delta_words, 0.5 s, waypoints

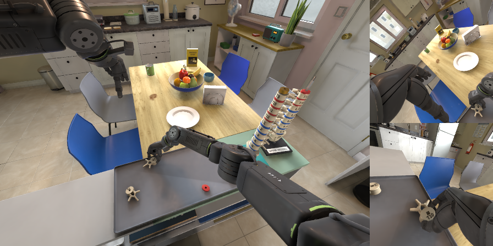R -155 637 396, -20 90 -39, -89 0 46, 20, tips 13 17 105, 12 61 106, 6 37 62, -8 33 56, -17 33 50. L -188 228 397, 0 100 0, 14 0 -99, 81, tips 13 10 103, 18 -89 104, 3 -90 105, -11 -90 102, -24 -88 86. Base. Head -8 44. Camera 662, 0 70 72, 100 0 0

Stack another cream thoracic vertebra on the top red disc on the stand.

R down 1 away 1 close 17t501518495i503481494m500500497r500500497l500500498 L right 0 B500500500 E500500
